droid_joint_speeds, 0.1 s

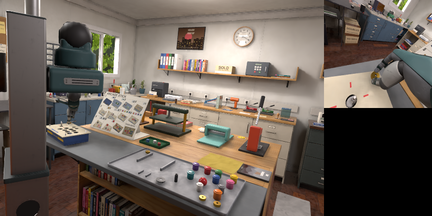R joints -77 77 80 -18 22, 177 635 77, -19 14 -97, 50 87 3, 8, tips 9 31 124, 16 62 126, 7 45 62. Torso joints 860. Base. Camera -138 -836 452, 58 80 -16, 82 -57 9

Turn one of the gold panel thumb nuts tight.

[-0.01, -0.01, -0.05, 0.11, -0.25, 0.89, 0.000, -0.026, 0.002, -0.001, 0.029, 0.002, 0.000, 0.000, 0.000, 0.000, -0.001, 0.000, 0.01]
